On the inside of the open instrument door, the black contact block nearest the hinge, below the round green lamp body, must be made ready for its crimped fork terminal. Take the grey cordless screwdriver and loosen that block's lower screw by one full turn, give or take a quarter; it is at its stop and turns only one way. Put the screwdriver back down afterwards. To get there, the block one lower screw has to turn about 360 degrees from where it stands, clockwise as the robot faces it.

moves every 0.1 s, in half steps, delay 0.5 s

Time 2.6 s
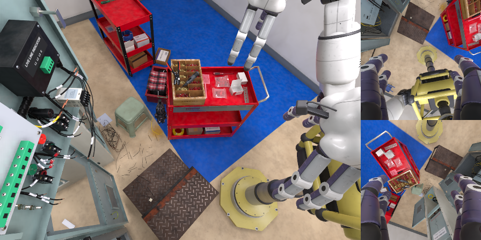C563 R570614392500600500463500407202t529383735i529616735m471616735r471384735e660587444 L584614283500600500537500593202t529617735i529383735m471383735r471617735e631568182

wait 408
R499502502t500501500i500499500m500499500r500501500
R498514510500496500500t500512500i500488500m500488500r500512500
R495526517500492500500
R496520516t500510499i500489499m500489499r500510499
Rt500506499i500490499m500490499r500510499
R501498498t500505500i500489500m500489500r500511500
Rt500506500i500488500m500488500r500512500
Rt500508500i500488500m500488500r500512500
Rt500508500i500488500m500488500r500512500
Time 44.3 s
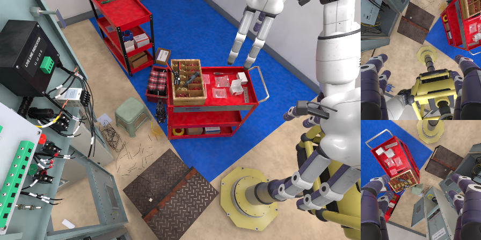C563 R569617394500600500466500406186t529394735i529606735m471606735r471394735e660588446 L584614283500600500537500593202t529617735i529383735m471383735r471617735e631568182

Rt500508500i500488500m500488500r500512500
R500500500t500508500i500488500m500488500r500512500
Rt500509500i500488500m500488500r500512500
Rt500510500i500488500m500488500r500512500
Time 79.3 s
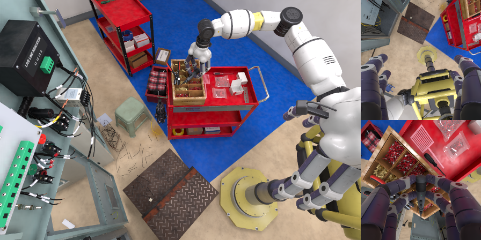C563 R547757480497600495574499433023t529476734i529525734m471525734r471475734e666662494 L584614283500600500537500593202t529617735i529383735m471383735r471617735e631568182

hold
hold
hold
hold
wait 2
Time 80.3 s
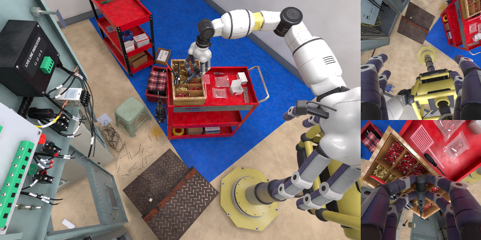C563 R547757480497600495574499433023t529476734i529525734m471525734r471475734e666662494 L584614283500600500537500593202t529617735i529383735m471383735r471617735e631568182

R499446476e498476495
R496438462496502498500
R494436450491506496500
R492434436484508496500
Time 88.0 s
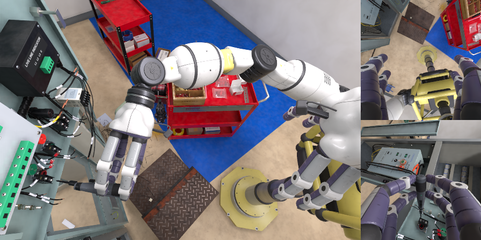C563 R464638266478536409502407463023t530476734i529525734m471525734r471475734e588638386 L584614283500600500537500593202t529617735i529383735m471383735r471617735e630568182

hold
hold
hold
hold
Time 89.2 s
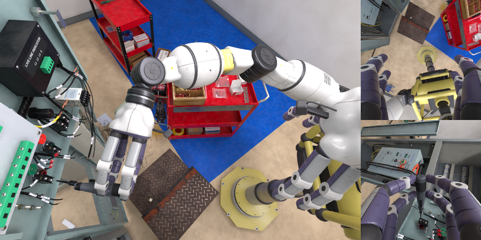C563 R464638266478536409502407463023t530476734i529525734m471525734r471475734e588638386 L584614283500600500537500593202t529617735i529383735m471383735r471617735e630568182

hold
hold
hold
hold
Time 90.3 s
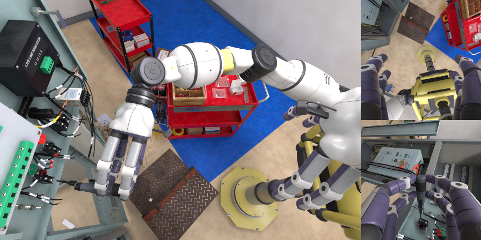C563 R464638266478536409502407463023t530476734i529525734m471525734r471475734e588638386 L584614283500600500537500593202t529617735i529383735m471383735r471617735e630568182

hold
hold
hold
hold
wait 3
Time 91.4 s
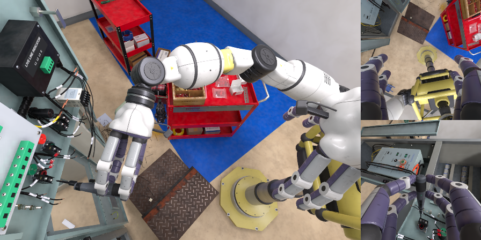C563 R464638266478536409502407463023t530476734i529525734m471525734r471475734e588638386 L584614283500600500537500593202t529617735i529383735m471383735r471617735e630568182

R495498502504498502500
R490498503506498500500
R492498499504500500500
R493500497
R496498500502502501500
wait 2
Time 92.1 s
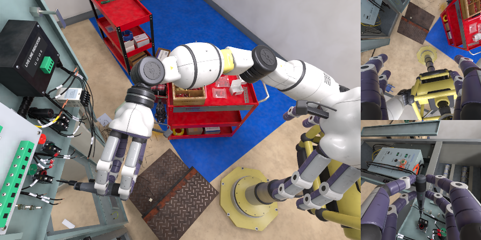C563 R464638267478537410502408462023t530476734i529525734m471525734r471475734e588638384 L584614284500600500537500593202t529617735i529383735m471383735r471617735e630568182

hold
hold
hold
hold
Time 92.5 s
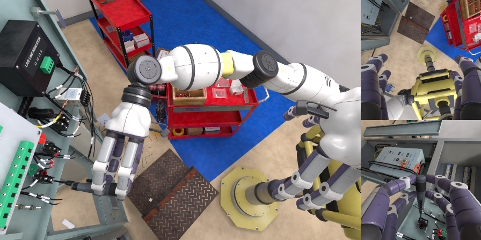C563 R462639267478539411502409460023t530476734i529525734m471525734r471475734e588638378 L584614283500600500537500593202t529617735i529383735m471383735r471617735e630568182

hold
hold
hold
hold
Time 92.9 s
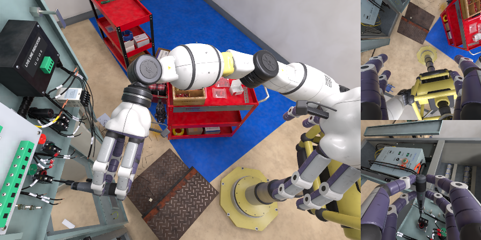C563 R462638267478539411501409459023t530476734i529525734m471525734r471475734e588638378 L584614283500600500537500593202t529617735i529383735m471383735r471617735e630568182

hold
hold
hold
hold
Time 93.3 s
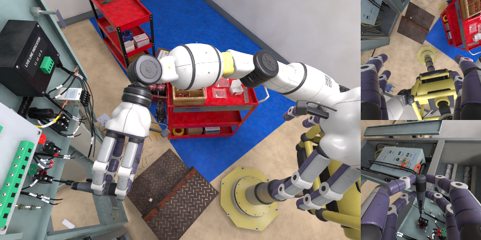C563 R462638267478539411501409459023t530476734i529525734m471525734r471475734e588638378 L584614283500600500537500593202t529617735i529383735m471383735r471617735e630568182

hold
hold
hold
hold
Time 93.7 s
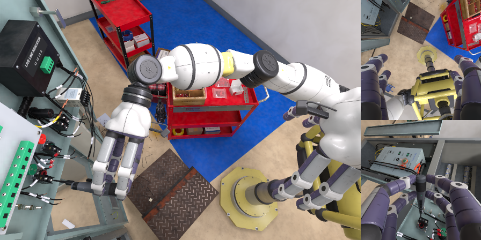C563 R462638267478539411501409459023t530476734i529525734m471525734r471475734e588638378 L584614283500600500537500593202t529617735i529383735m471383735r471617735e630568182

hold
R498500499
R496500500
R496500500
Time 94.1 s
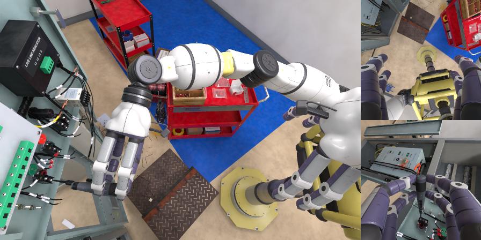C563 R462638267478539411501409459023t530476734i529525734m471525734r471475734e588638378 L584614283500600500537500593202t529617735i529383735m471383735r471617735e630568182

R496498500
hold
hold
hold
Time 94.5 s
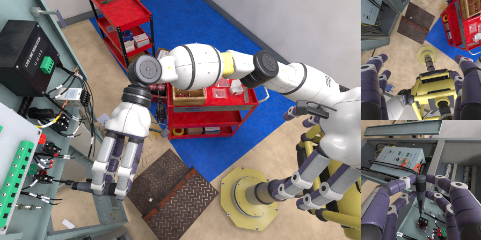C563 R462639267478539411501409459023t530476734i529525734m471525734r471475734e588638378 L584614283500600500537500593202t529617735i529383735m471383735r471617735e630568182

hold
hold
R498500499t500523490i500469487m500469487
hold
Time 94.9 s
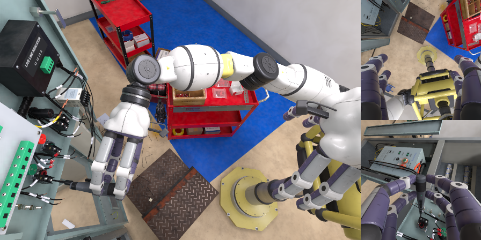C563 R461638267478539411501409459023t530476734i529525734m471525734r471475734e587639376 L584614283500600500537500593202t529617735i529383735m471383735r471617735e630568182

hold
hold
hold
hold
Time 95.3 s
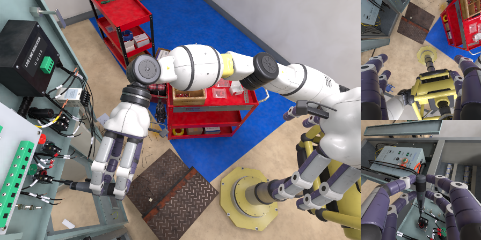C563 R461638267478539411501409459023t530476734i529525734m471525734r471475734e587638376 L584614283500600500537500593202t529617735i529383735m471383735r471617735e630568182

hold
hold
hold
hold
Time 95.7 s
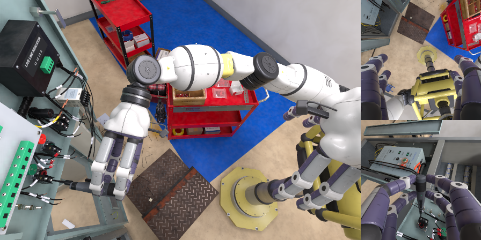C563 R461638267478539411501409459023t530476734i529525734m471525734r471475734e587638376 L584614283500600500537500593202t529617735i529383735m471383735r471617735e630568182

hold
hold
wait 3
R497500501494498500500
R497500501487498501500
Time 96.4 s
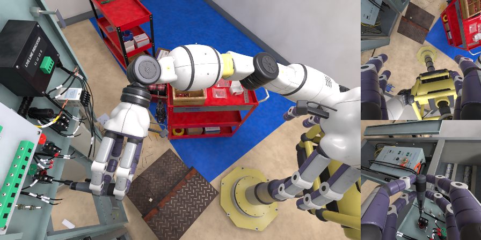C563 R461638267478539411501409459023t530476734i529525734m471525734r471475734e587638376 L584614283500600500537500593202t529617735i529383735m471383735r471617735e630568182

R499502502482500501500
R498500504476500501500
R499500502470498501500
R499502502465496501500
R499500502462498502500
R499500502461498499500
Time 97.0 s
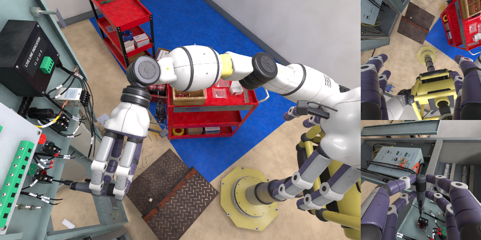C563 R461638266478536409501407463023t530476734i529525734m471525734r471475734e587640379 L584614283500600500537500593202t529617735i529383735m471383735r471617735e630568182

R499500502461498499500
R499500502461498501500
R499500502461498501500
R499500502462498502500
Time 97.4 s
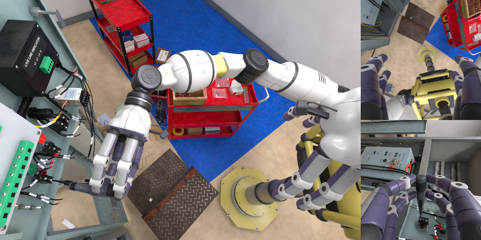C563 R461637266478517404502402482023t530476734i529525734m471525734r471475734e585650393 L584614283500600500537500593202t529617735i529383735m471383735r471617735e631568182

R500502500462498502500
R500500500461498501500
R500500500461498501500
R500500500461500501500
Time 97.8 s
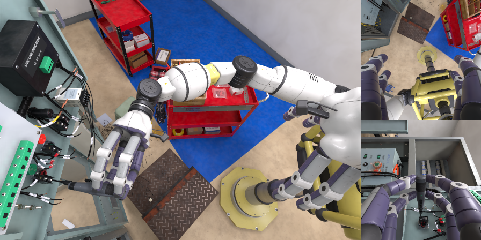C563 R461636266477491403501400509023t530476734i529525734m471525734r471475734e583668400 L584614283500600500537500593202t529617735i529383735m471383735r471617735e631568182

R500500500461500501500
R500500500461500501500
R501500498461500501500
R500500500461500501500
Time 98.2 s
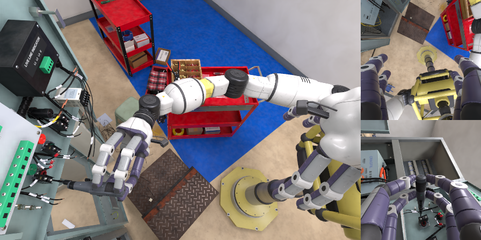C563 R461635267478466409502406535023t530476734i529525734m471525734r471475734e582687397 L584614283500600500537500593202t529617735i529383735m471383735r471617735e630568182

R500500500461500501500
R499500497462500502500
R499500497465502501500
R501498498470502501500
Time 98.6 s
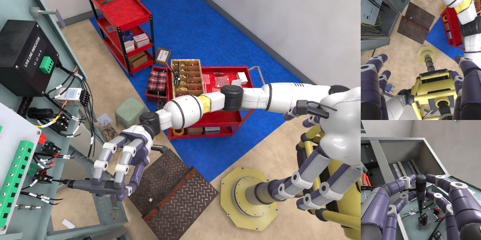C563 R461634267478443421501419558023t530476734i529525734m471525734r471475734e582705386 L584614283500600500537500593202t529617735i529383735m471383735r471617735e630568182

R500498500476502501500
R499498497483500500500
R500498500489500500500
R500498500
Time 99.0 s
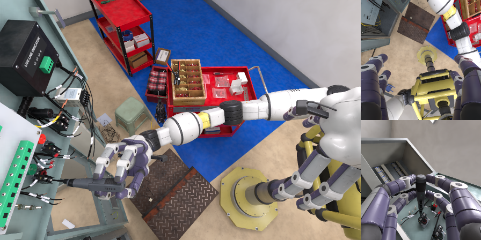C563 R461633268479424438501437577023t530476734i529525734m471525734r471475734e584715369 L584614283500600500537500593202t529617735i529383735m471383735r471617735e630568182

hold
hold
hold
hold
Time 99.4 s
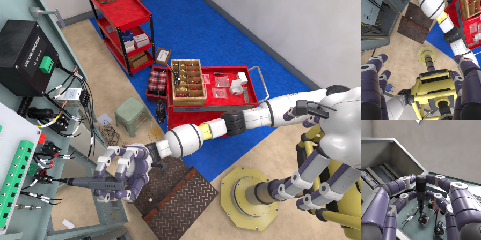C563 R461633269479415452501451587023t530476734i529525734m471525734r471475734e586717357 L584614283500600500537500593202t529617735i529383735m471383735r471617735e630568182

hold
hold
hold
hold
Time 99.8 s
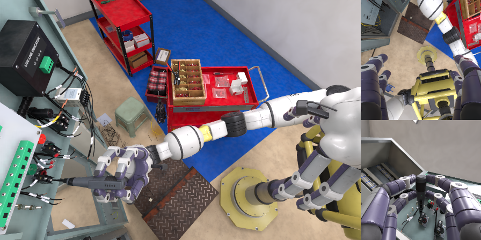C563 R461633269478414454501453588023t530476734i529525734m471525734r471475734e586717356 L584614283500600500537500593202t529617735i529383735m471383735r471617735e630568182

hold
hold
hold
hold
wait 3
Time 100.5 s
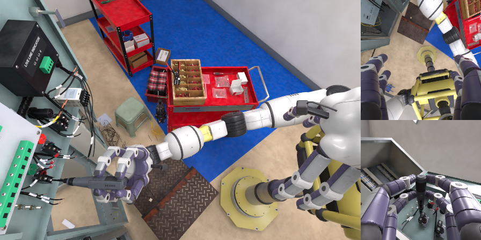C563 R461633269478414454501453588023t530476734i529525734m471525734r471475734e586717356 L584614283500600500537500593202t529617735i529383735m471383735r471617735e630568182

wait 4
R504498500
R509498499
R511498500508500501500
R512496498519500501500
R510498502527500502500
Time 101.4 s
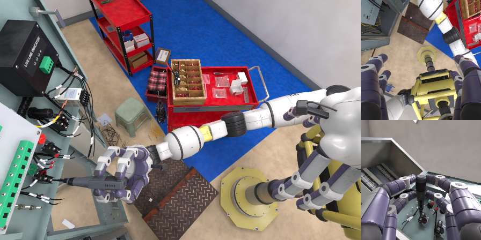C563 R461633269478414454501453588023t530476734i529525734m471525734r471475734e586717356 L584614283500600500537500593202t529617735i529383735m471383735r471617735e630568182

R508498501536500502500
R504498500547500502500
R504496502555498503500
R501498503560498501500e484376625
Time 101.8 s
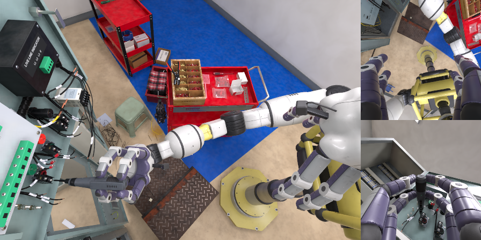C563 R462633269478416451502449586023t530476734i529525734m471525734r471475734e586720359 L584614283500600500537500593202t529617735i529383735m471383735r471617735e630568182

R501498503562500502500
R501498503562500502500e495348580
R499496502562498502500e502354548
R501496503563498500500e503360519
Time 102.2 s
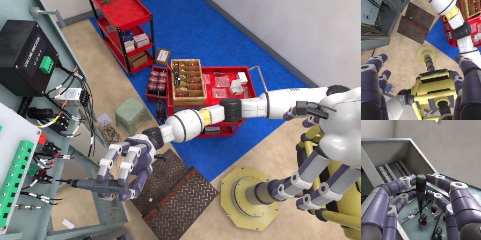C563 R463634267478433429502427569023t530476734i529525734m471525734r471475734e584717378 L584614283500600500537500593202t529617735i529383735m471383735r471617735e630568181

R499496502565500500500e505360493
R497498501562502502500
R496496498558502502500
R496496500551502501500
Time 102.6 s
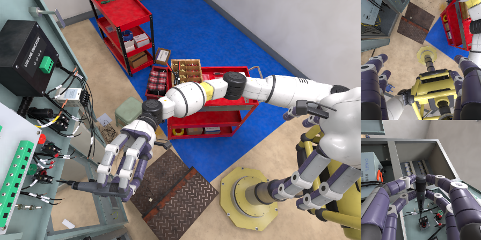C563 R464635266478468408502406533023t530476734i529525734m471525734r471475734e582691399 L584614284500600500537500593202t529617735i529383735m471383735r471617735e630568182

R496496498541502500500
R493498497530502499500
R493498497523502501500
R497498497513502501500
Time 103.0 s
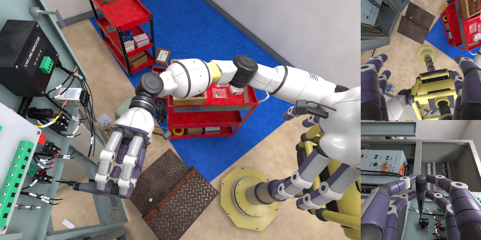C563 R464637266479505402502400495023t530476734i529525734m471525734r471475734e583664399 L584614284500600500537500593202t529617735i529383735m471383735r471617735e630568182

hold
hold
hold
hold
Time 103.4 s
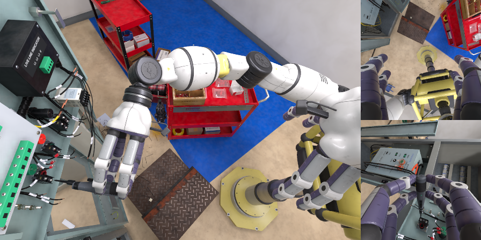C563 R462639267479536409502407463023t530476734i529525734m471525734r471475734e586644384 L584614284500600500537500593202t529617735i529383735m471383735r471617735e630568182

hold
hold
hold
hold
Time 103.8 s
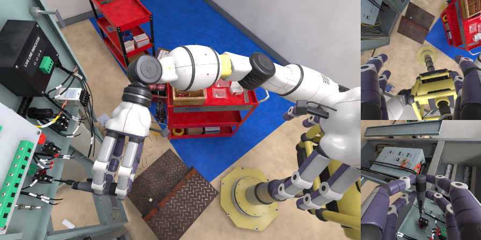C563 R462639267478539411501409459023t530476734i529525734m471525734r471475734e586641379 L584614284500600500537500593202t529617735i529383735m471383735r471617735e630568182

hold
Ri501469487m501469487r501532486
hold
hold
hold
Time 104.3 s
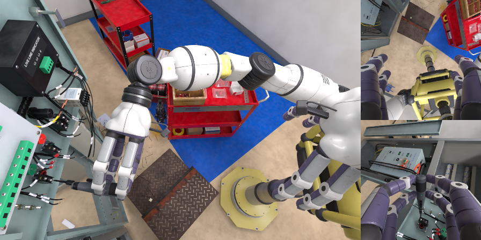C563 R462639267478539411502409460023t530476734i529525734m471525734r471475734e586641379 L584614283500600500537500593202t529617735i529383735m471383735r471617735e630568182

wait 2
Ri501469487m501469487r501532486
Ri501469487m501469487r501532486
Ri501469487m501469487r501532486
Ri501469487m501469487r501532486
Ri501469487m501469488r501532487
R500498500502500501500i501469487m501469488r501532487
Ri501469487m501469487r501532486e505486493
R501498498e508480497
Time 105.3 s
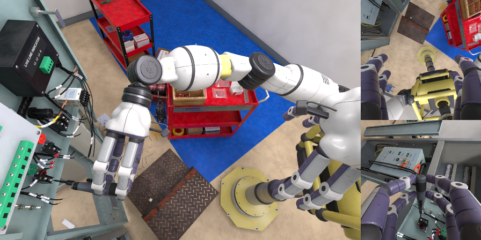C563 R462639267478539411502409460023t530476734i529525734m471525734r471475734e586642379 L584614283500600500537500593202t529617735i529383735m471383735r471617735e630568182

Re507480499
Re507480499
Rt499523490i501469487m501469487r501532486e507480499
Ri501469487m501469487r501532486e508482497
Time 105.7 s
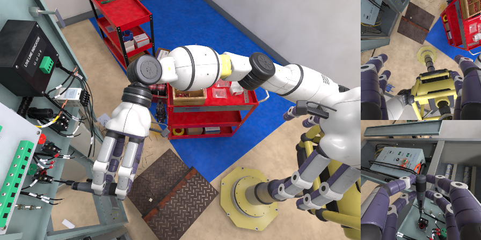C563 R462639267478540411502409459023t530476734i529525734m471525734r471475734e586641379 L584614283500600500537500593202t529617735i529383735m471383735r471617735e630568182

Ri501469487m501469487r501532486e509482495
R500500500i501469487m501469487r501532486e507482494
Re507482492
R497498501
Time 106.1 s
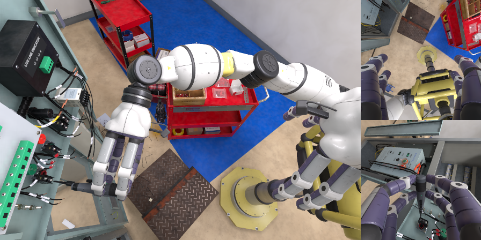C563 R462639266478540411502409459023t530476734i529525734m471525734r471475734e588637378 L584614283500600500537500593202t529617735i529383735m471383735r471617735e630568182

R496498500
R493498501
R494500500
R496498500496500500500
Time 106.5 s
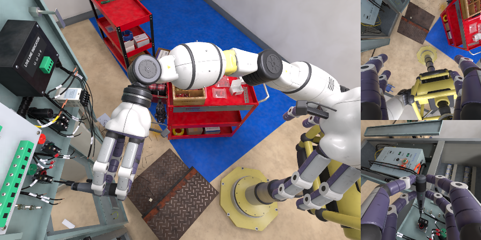C563 R462639267478540411502409459023t529476734i529525734m471525734r471475734e589634377 L584614283500600500537500593202t529617735i529383735m471383735r471617735e630568182

R496500500491500501500
R497500503484500502500
R497500503478500502500
R498500504472500499500
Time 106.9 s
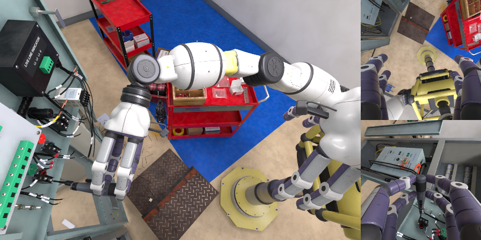C563 R461639267479540411502409459023t529476734i529525734m471525734r471475734e589634373 L584614283500600500537500593202t529617735i529383735m471383735r471617735e630568182

R497500501470498501500
R498500504465498501500
R498500504462500502500
R498500504461498501500
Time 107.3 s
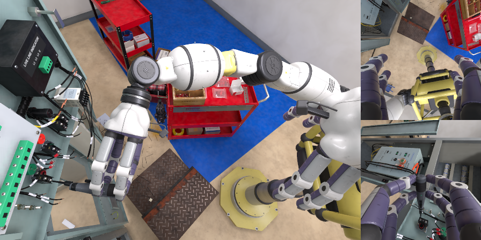C563 R461638266478534409502406465023t529476734i529525734m471525734r471475734e589635378 L584614283500600500537500593202t529617735i529383735m471383735r471617735e630568182

R498500504461498499500
R499500502461498499500
R499500502461500501500
R499500502459500500500
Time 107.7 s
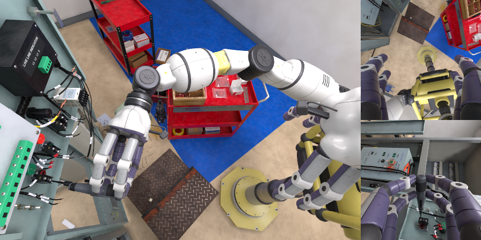C563 R461637266478513403502401486023t529476734i529525734m471525734r471475734e587643392 L584614283500600500537500593202t529617735i529383735m471383735r471617735e630568182

R499500502459498500500
R499500502461498501500
R499500502461500501500
R499500502459500500500
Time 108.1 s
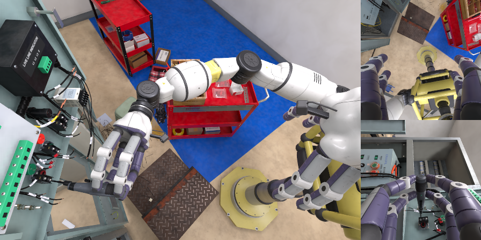C563 R461636266478487403501401513023t529476734i529525734m471525734r471475734e584660400 L584614283500600500537500593202t529617735i529383735m471383735r471617735e630568182

R498500499459500500500
R498500499459500500500
R498500499461500501500
R500500500461500501500
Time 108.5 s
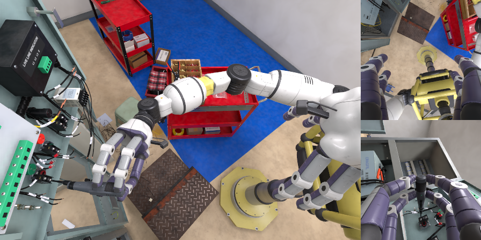C563 R461635267478461410502408539023t529476734i529525734m471525734r471475734e582681398 L584614283500600500537500593202t529617735i529383735m471383735r471617735e630568182

R498500499459500500500
R498500499459500500500
R499500497459502500500e512520397
R498500499463502500500
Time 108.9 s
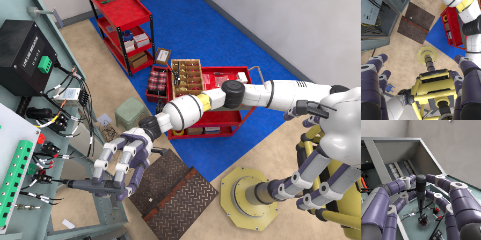C563 R461634267478438425501423564023t529476734i529525734m471525734r471475734e581699388 L584614283500600500537500593202t529617735i529383735m471383735r471617735e630568182

R498498499470502501500
R499498497474502500500
R498498499481500499500
R500498500489500500500
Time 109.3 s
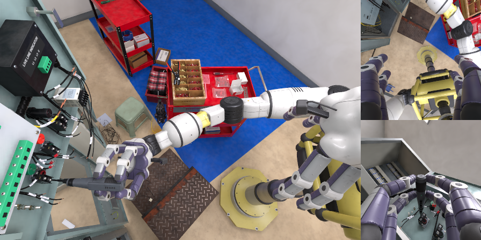C563 R461633269479419445501443582023t529476734i529525734m471525734r471475734e583710370 L584614283500600500537500593202t529617735i529383735m471383735r471617735e630568182

hold
hold
R501496498
hold
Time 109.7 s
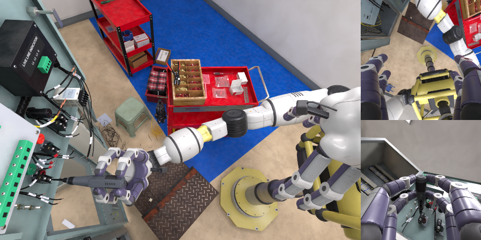C563 R461633269479409464502463593023t529476734i529525734m471525734r471475734e585709351 L584614283500600500537500593202t529617735i529383735m471383735r471617735e630568182

hold
hold
hold
hold
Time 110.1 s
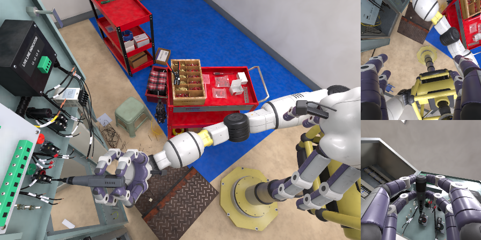C563 R461633270479408468502467594023t529476734i529525734m471525734r471475734e585708347 L584614283500600500537500593202t529617735i529383735m471383735r471617735e630568182

hold
hold
hold
hold
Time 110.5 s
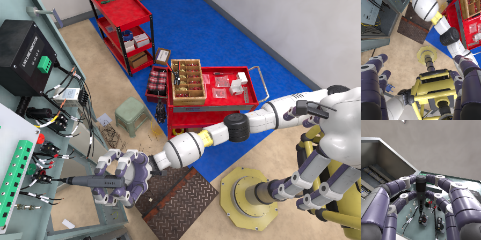C563 R461633269479408468502467594023t529476734i529525734m471525734r471475734e585708347 L584614283500600500537500593202t529617735i529383735m471383735r471617735e630568182

hold
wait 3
R506498500
R511498500
R513498501508500501500
